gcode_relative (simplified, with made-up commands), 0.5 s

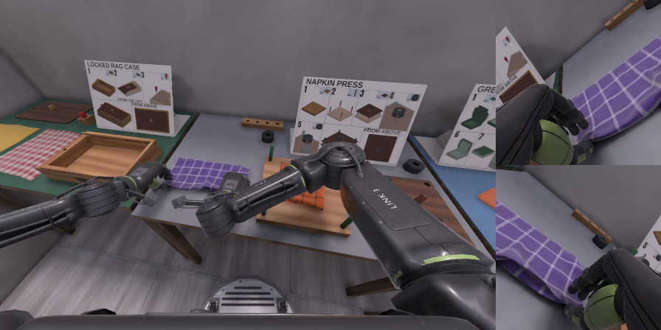R 410 52 30, 32 -6 -95, 93 -18 33, 12, tips 15 32 124, 21 60 128, 4 59 125, -13 62 123, -30 63 111. L 448 289 32, 33 -6 -94, -93 16 -34, 16, tips 15 -28 124, 21 -59 126, 4 -59 126, -14 -61 123, -29 -63 111. Base. Head 0 48. Camera 100 3 503, 67 0 -74, 0 -100 0

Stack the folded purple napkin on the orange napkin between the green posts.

T1 G91 G1 X-12.3 Y1.6 Z1.1 A0.0 B0.0 C0.0 S41.7
T1 M100 (thumb) 0.2 -2.7 0.0
T1 M100 (index) 0.2 3.8 -0.5
T1 M100 (middle) -0.1 4.2 0.0
T1 M100 (ring) 0.1 2.8 -0.2
T1 M100 (little) 1.0 2.9 0.0
T2 G91 G1 X-12.8 Y2.7 Z0.0 A0.0 B0.0 C0.0 S42.6
T2 M100 (thumb) 0.1 3.0 -0.2
T2 M100 (index) 0.2 -4.8 -0.6
T2 M100 (middle) -0.1 -4.7 -0.6
T2 M100 (ring) 0.3 -4.5 -0.2
T2 M100 (little) 1.4 -6.2 -1.9
